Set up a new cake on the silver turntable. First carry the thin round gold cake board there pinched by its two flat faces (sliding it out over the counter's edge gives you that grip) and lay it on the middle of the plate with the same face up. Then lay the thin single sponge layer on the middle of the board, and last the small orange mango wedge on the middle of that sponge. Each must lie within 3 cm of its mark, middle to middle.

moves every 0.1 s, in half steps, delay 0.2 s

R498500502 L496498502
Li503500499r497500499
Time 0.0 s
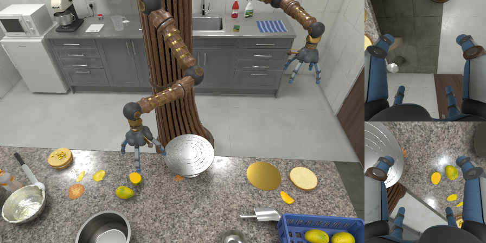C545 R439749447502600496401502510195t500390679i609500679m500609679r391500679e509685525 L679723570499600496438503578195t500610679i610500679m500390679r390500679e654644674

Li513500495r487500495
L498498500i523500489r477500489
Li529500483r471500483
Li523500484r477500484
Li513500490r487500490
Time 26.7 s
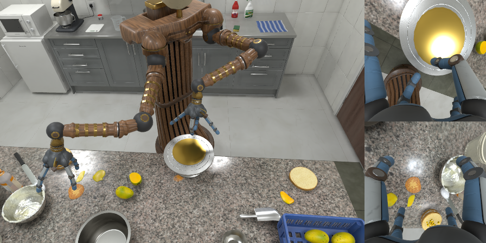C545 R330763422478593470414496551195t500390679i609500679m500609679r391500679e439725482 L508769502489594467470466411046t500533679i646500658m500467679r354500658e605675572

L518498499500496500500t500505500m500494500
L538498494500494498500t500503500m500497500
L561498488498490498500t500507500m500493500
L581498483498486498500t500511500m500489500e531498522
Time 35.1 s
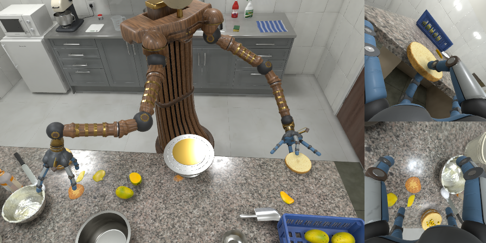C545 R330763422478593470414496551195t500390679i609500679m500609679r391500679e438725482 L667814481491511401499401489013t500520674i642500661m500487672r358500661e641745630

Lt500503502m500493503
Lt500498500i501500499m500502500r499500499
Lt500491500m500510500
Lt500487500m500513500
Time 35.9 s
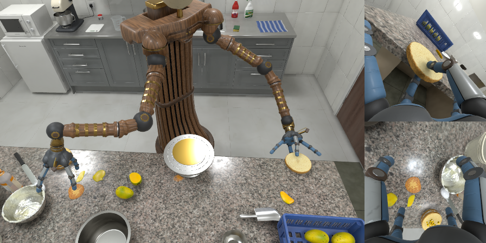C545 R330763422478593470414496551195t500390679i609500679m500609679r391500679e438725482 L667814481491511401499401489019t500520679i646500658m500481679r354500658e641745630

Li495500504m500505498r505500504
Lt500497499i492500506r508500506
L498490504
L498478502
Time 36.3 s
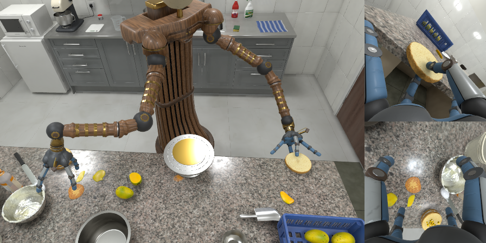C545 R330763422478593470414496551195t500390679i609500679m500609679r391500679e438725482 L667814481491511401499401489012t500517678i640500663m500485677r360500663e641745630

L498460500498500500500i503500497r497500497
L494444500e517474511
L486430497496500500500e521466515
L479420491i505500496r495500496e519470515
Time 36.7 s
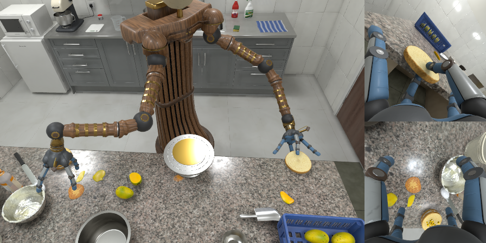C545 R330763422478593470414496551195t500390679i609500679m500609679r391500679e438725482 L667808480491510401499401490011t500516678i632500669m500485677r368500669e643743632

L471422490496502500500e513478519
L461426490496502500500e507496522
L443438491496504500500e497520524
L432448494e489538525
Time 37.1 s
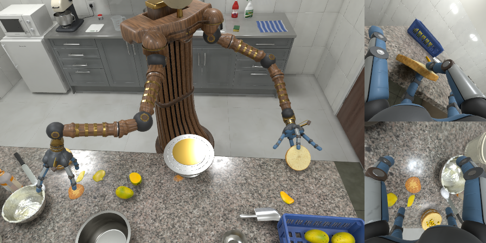C545 R330763422478593470414496551195t500390679i609500679m500609679r391500679e438725482 L661791478491508401499400492011t500516678i631500670m500486677r369500670e648737638

L420456495498504500500e483548521
L409462493498506500500e481548513
L406466496500506500500e480542507
L400468496500506500500
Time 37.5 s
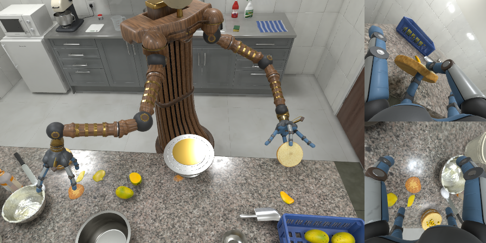C545 R330763422478593470414496551195t500390679i609500679m500609679r391500679e438725482 L645780476488507401499400493010t500516678i631500670m500486677r369500670e646744645

L396470496500506500500
L396472496502506500500
L398468496500506500500
L396468496500508500500
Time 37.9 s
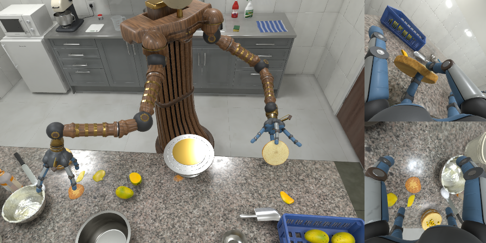C545 R330763422478593470414496551195t500390679i609500679m500609679r391500679e438725482 L622774474484508402498400492010t500516678i631500670m500486677r369500670e641754648

L396468496502508500500
L398466496502506500500
L396464496500506500500
L396462496500506500500
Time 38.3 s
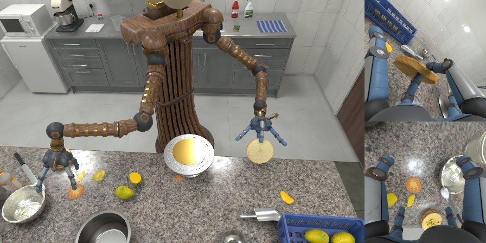C545 R330763422478593470414496551195t500390679i609500679m500609679r391500679e438725482 L599767473480510403497401490010t500516678i631500670m500486677r369500670e637760645

L396464496502506500500
L400464496502506500500e467520454
L398464496500506500500e463522452
L398466498500506500500
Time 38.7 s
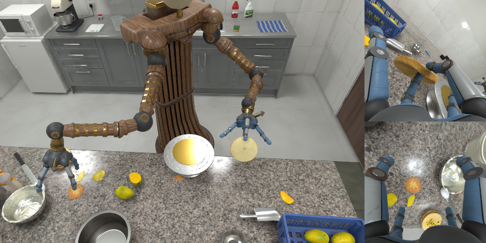C545 R330763422478593470414496551195t500390679i609500679m500609679r391500679e439725482 L575760471476512404497401489010t500516678i631500670m500486677r369500670e631765637

L398468498502506500500
L396472496
L396474496500504500500e452514443
L396478496500506500500e454510443
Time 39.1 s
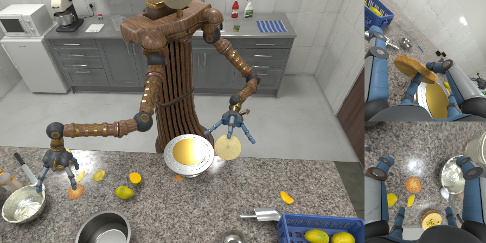C545 R330763422478593470414496551195t500390679i609500679m500609679r391500679e439725482 L552753470471513405496401487010t500516678i631500670m500486677r369500670e624768627

L396480496502506500500e452504441
L396484498502506500500e450502441
L396488498500506500500e448502443
L396494496500506500500e445504445
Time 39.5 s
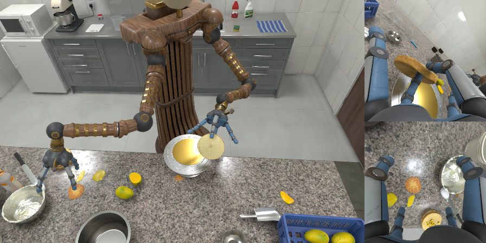C545 R330763422478593470414496551195t500390679i609500679m500609679r391500679e439725482 L528748468468515407495401486010t500516678i631500670m500486677r369500670e614770614

L400498498502504500500e443502447
L408500500500504500500e447500453
L428500500500504500500e458498464
L454498501e470498476
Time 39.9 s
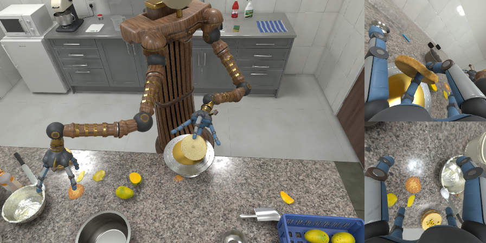C545 R330763422478593470414496551195t500390679i609500679m500609679r391500679e439725482 L505748467464517408494401484010t500516678i631500670m500486677r369500670e602771603

L478498503500502500500e485498487
hold
hold
hold
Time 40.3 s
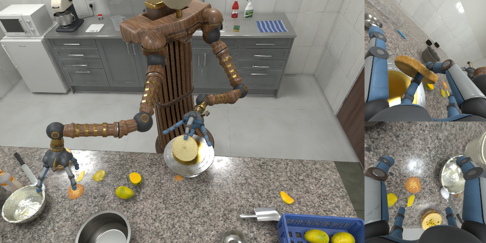C545 R330763422478593470414496551195t500390679i609500679m500609679r391500679e439725482 L496748467463517409494402484010t500516678i631500670m500486677r369500670e595771597

hold
hold
hold
hold
hold
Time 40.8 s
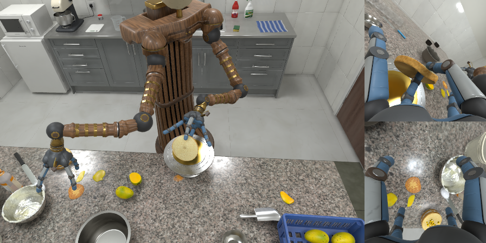C545 R330763422478593470414496551195t500390679i609500679m500609679r391500679e439725482 L496748467462517409494401484010t500516678i631500670m500486677r369500670e596771597

hold
hold
hold
L500506502502500500500
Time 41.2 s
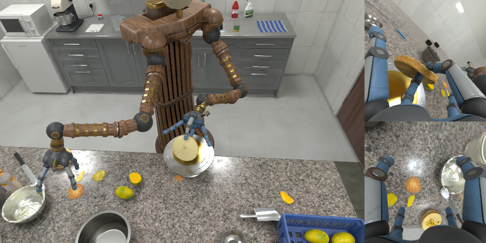C545 R330763422478593470414496551195t500390679i609500679m500609679r391500679e439725482 L496748467462517409494401484010t500516678i631500670m500486677r369500670e596771598

L500514500504500498500
L498526498506500498500
L498536500508500496500
L503536510512500495500
L509532523516500493500
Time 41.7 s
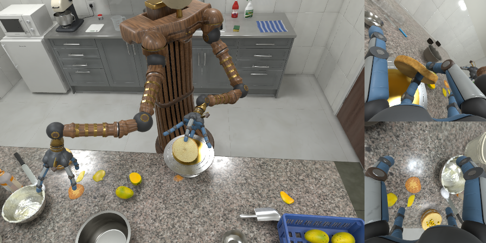C545 R330763422478593470414496551195t500390679i609500679m500609679r391500679e439725482 L496752466463520410493402481010t500516678i631500670m500486677r369500670e596770597

L514528537520500493500
L517524543522500493500
L517526543521500491500e518482497
L515526541521500491500
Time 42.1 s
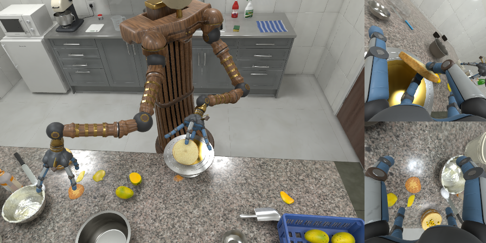C545 R330763422478593470414496551195t500390679i609500679m500609679r391500679e439725482 L498760470464532412488405470009t500515678i631500670m500486677r369500670e599768597

L512526537523500491500
L512526531525500488500
L510526527525500488500
L508526526525500490500
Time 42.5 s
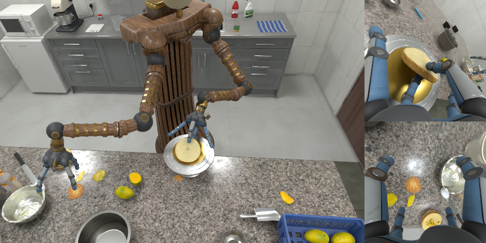C545 R330763422478593470414496551195t500390679i609500679m500609679r391500679e439725482 L501766478466546418483411457009t500515678i631500670m500486677r369500670e603765597

L507526520525500490500
L505522514523500491500
L502512506516500493500m500501500
L500502502510500495500t500503501i513500490m500497501r487500490
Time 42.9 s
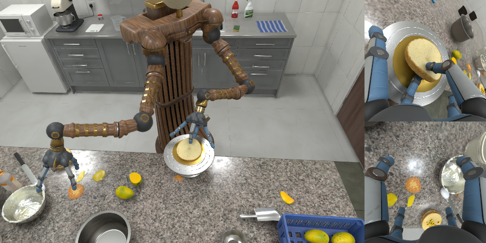C545 R330763422478593470414496551195t500390679i609500679m500609679r391500679e439725482 L503774484471565430476424440009t500515678i631500670m500486677r369500670e605758593

L498494500506500498500t500505501i511500491m500495501r489500491
L500492500504500498500t500505501m500495501
L500494500504500498500t500506501i507500494m500493501r493500494
L498494500504500498500t500503501
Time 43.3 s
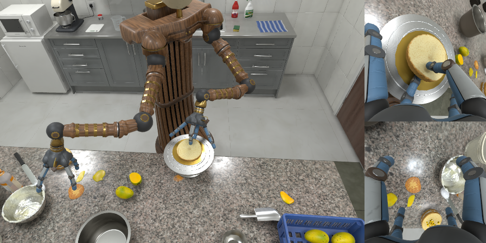C545 R330763422478593470414496551195t500390679i609500679m500609679r391500679e439725482 L504776485474572435473430434013t500516678i636500666m500484678r364500666e604754588

L500494506504500500500t500505500m500492500
L505494514504500500500t500502500m500495500
L509494523506500498500t500505500m500493500
L510494529506500498500
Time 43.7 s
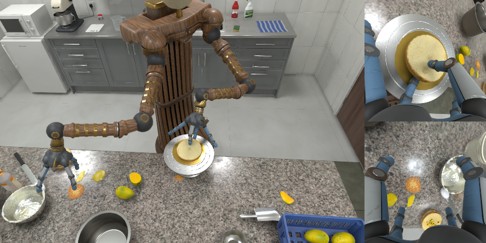C545 R330763422478593470414496551195t500390679i609500679m500609679r391500679e439725482 L503775485475574438472433431028t500523679i646500658m500475679r354500658e603752586

L512492531506500498500t500505500
L512486531508500496500m500500499
L512472531510500495500t500505500m500498500
L510458527512500495500
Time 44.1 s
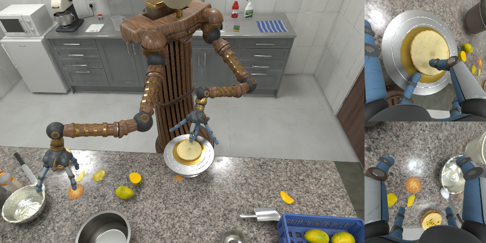C545 R330763422478593470414496551195t500390679i609500679m500609679r391500679e439725482 L506774490476577441471436429040t500528679i646500658m500469679r354500658e606751587

L507458522510500495500
L505470514506500498500
L502482508504500500500
hold
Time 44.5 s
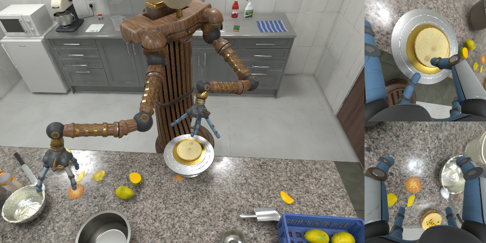C545 R330763422478593470414496551195t500390679i609500679m500609679r391500679e439725482 L508768495478581446469442425045t500533679i646500658m500467679r354500658e607745584

hold
hold
hold
hold
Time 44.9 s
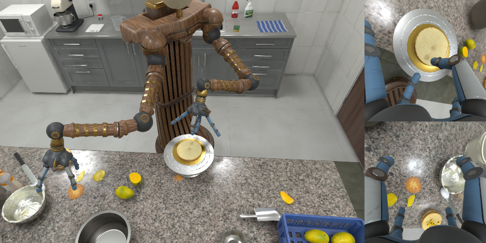C545 R330763422478593470414496551195t500390679i609500679m500609679r391500679e439725482 L508765496479583448469444423046t500533679i646500658m500467679r354500658e607743584

L500498502
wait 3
Rt500507503i496500502m500496502r503500502
Rt500540512i482501507m500482507r518501507
Rt500579509i456503512m499456512r545502512
Rt500606490i434505509m499434509r570503508
Rt500598468i446504504m499446504r553503505
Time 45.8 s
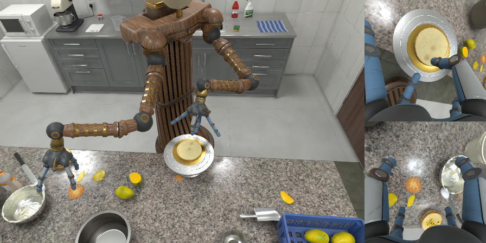C545 R330763422478593470414496551182t500403684i604500681m500604681r395500681e439725482 L508765496479583448469444423046t500533679i646500658m500467679r354500658e607743583

Rt500559471i469502500m500469500
Rt500524484m500490500r509501500
Rt500504497i496500499m500496499r503500499
Rt500493505i484499489m500484489r509499491
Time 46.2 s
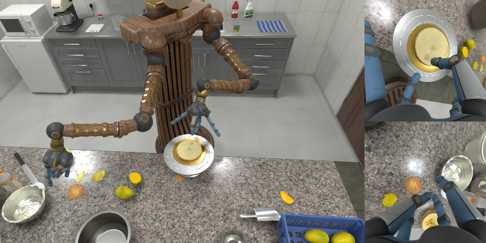C545 R330763422478593470414496551001t500522665i542505691m499542691r457504691e439725482 L508765496479583448469444423046t500533679i646500658m500467679r354500658e607743583

Rt500488509i489497470m501489470r511497471
Rt500484511i494496451m501494451r505497450
Rt500480513i509496454m501504452r496497456
Rt500478514i510498476m501499467r491499475
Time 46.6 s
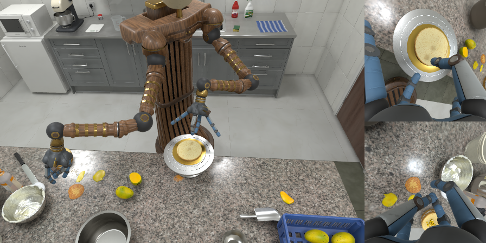C545 R330763422478593470414496551000t500523664i529504684m499529685r468503686e439725482 L508765496479583448469444423046t500533679i646500658m500467679r354500658e607743583

Rt500488506m500504487
Rt500495502i504500497m500503496r495500496
Rr498500495
R510498503i502500497m500501498 L508498506
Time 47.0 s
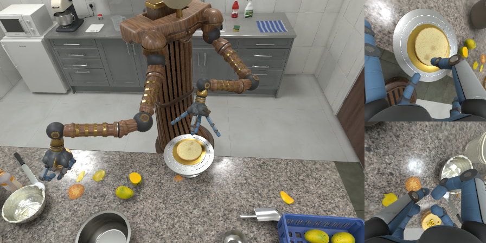C545 R330763422478593470414496551010t500503677i531500635m500532636r469500637e439725482 L508765496479583448469444423046t500533679i646500658m500467679r354500658e607743583

R524500503 L523498509502496498500
R548502501498498498500 L547498515502492498500
R574504502498498496500 L573498522504488498500
R594506500500498496500 L590498527506486498500
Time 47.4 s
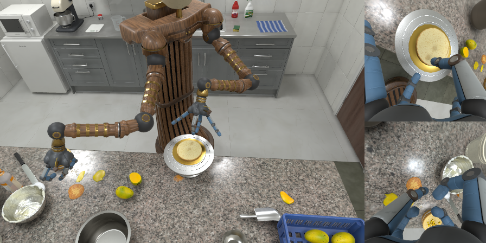C545 R333764422478593470414496551014t500500678i534500632m500534632r466500632e441726482 L510765497480583449470445422046t500533679i646500658m500467679r354500658e608743584

R602508500500498496500 L596498526506486498500
R602510500500498494500 L594500526506486498500e537508542
R602512500500498494500 L596498526508484498500
R602510500498498494500e581514515 L596498528508484496500
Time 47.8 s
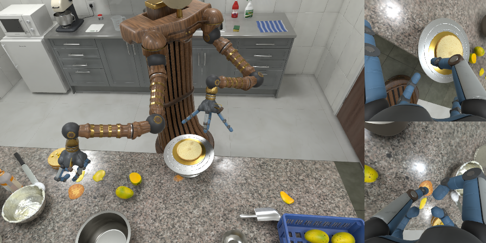C545 R352765421481593468413499550015t500500678i534500632m500534632r466500632e457731483 L529765501486585449477448418046t500533679i646500658m500467679r354500658e618744593

R604510500500498494500 L598498528506484496500
R606510502500498494500 L600498528506484496500
R604508500500498494500 L600498528508484496500
R604506500500496494500 L598498528508484498500
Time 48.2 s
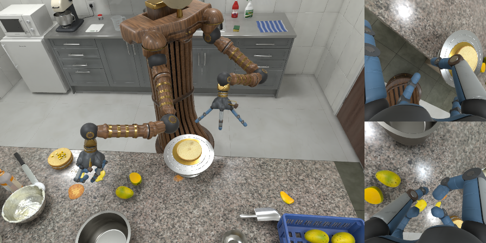C545 R372768421484593466413503549015t500500678i534500632m500534632r466500632e476735486 L548765506493587452485451414046t500533679i646500658m500467679r354500658e627745604

R604508500500496494500 L598498528506484498500
R604508500498498494500 L598498526506484496500
R604506500498498492500e570502534 L600498526508482496500e545458545
R604504500500496492500e566498534 L600498528508482496500e547452547
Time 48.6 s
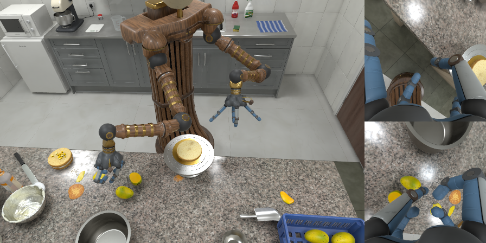C545 R399771420489593465412507546015t500500678i534500632m500534632r466500632e492739493 L574765513501590456496456410046t500533679i646500658m500467679r354500658e635744616

R604504500500496492500e564500536 L600496528506484496500
R604504500498496492500 L596498528506486498500
R604502498498496492500 L596498526506484498500
R604502500500496492500 L594498526506484496500
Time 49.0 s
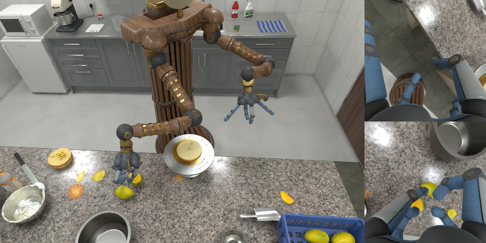C545 R423772419494593464411512545015t500500678i534500632m500534632r466500632e508740501 L597765518509592461507461408046t500533679i646500658m500467679r354500658e644738627

R604502500500496492500 L590498525506486496500e524466537
R604502500498498492500 L575498521506488498500e528450534
R604502500498498492500 L555498517504490498500e517466523
R602504500498496492500 L531496510502494498500
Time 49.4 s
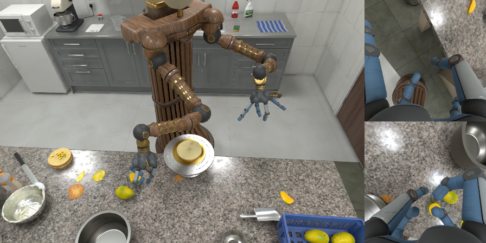C545 R447773418500593462411517542015t500500678i534500632m500534632r466500632e520740510 L618765524514593467516465408046t500533679i646500658m500467679r354500658e649733637

R602504498498496492500 L510498505
R602504498498496492500 L500498502
R604504498498496492500
R604504498498496494500 L498498502
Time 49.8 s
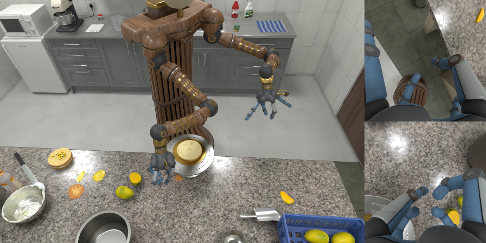C545 R467774418505592460411522540015t500500678i534500632m500534632r466500632e531740521 L626765526517594470520466408046t500533679i646500658m500467679r354500658e651729640

R602502500498496494500e534490540
R602502500498496492500
R602502500498496492500
R602504498498498492500
